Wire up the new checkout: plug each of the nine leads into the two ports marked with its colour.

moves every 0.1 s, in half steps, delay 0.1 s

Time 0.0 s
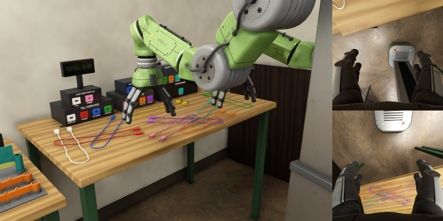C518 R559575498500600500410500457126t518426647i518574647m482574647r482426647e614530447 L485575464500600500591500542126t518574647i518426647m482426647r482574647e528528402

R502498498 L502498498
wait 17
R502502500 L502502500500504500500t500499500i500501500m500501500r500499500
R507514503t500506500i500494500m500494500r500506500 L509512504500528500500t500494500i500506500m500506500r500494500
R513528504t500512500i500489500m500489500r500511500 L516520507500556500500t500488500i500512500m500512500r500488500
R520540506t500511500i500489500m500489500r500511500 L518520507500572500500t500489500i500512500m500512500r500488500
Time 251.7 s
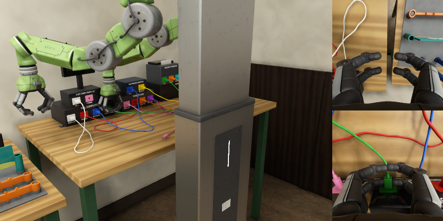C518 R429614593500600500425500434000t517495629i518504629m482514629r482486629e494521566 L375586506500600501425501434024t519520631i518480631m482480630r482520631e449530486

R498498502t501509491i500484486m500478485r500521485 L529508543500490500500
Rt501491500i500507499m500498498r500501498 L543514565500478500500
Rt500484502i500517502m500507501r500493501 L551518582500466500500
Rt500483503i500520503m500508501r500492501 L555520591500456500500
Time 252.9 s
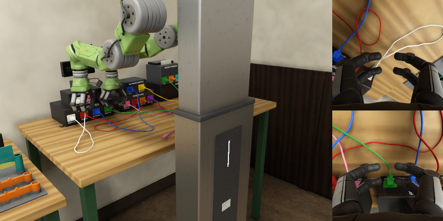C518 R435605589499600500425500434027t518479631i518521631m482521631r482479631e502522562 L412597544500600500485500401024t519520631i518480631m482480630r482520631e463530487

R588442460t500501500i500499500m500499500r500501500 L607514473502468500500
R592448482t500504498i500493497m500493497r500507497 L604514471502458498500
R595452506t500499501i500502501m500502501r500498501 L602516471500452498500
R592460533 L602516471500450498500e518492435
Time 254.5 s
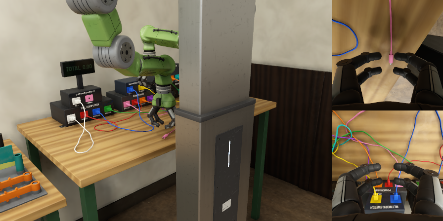C518 R479585601500600500425500434024t518480630i518520630m482520630r482480631e537520551 L496611530499600500588501452024t519520631i518480631m482480630r482520631e461526465

L511502502
hold
hold
hold
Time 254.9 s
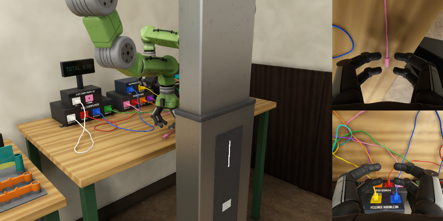C518 R479585601500600500425500434024t518480630i518520630m482520630r482480631e537520551 L499612530500600500588500453024t519520631i518480631m482480630r482520631e461526467

hold
Le496544493
L502500502
hold
hold
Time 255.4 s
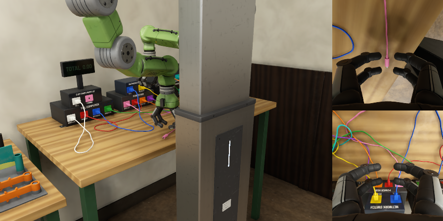C518 R479585601500600500425500434024t518480630i518520630m482520630r482480631e537520551 L499612530500600500588500453024t519520631i518480631m482480630r482520631e461526467

hold
L498518498
L496538499500498500500t500498500i500503500m500503500r500497500
L498544498t500497498i500505498m500505498r500495498
L500538498t500488493i500519489m500519489r500481489
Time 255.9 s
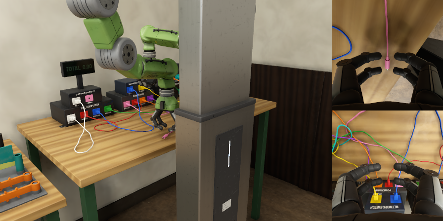C518 R479585601500600500425500434024t518480630i518520630m482520630r482480631e537520551 L498616530500600500589500454024t519520631i518480631m482480630r482520631e462528468

L500528498t499500500i500501500m500501500r500499500
L500518500t500492497i500512495m500512495r500488495
L500512498t500505504i500492506m500491507r500509507
Lt500501502i500498503m500495507r500505507
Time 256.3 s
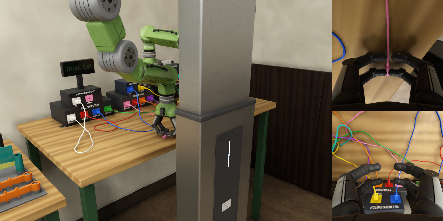C518 R479585601500600500425500434024t518480630i518520630m482520630r482480631e537520551 L498621531500600500589500454008t518514628i518490627m482490624r482510624e463530469

Lt500498503i500500504m500498507r500502507
Lt500494501m500497506r500504504
Lm500496501
Lt500495500i500504500
